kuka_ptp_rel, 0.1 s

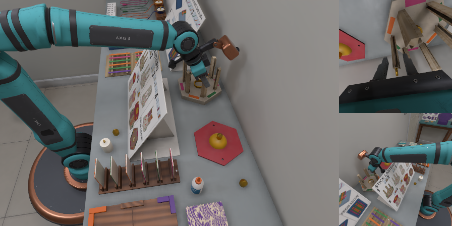R joints -40 -8 114 -5 48 11, 531 374 123, 37 23 -90, -52 85 0, 40. Base. Camera 647 -237 700, -25 55 -79, 92 39 -2

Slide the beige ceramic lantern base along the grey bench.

; hold
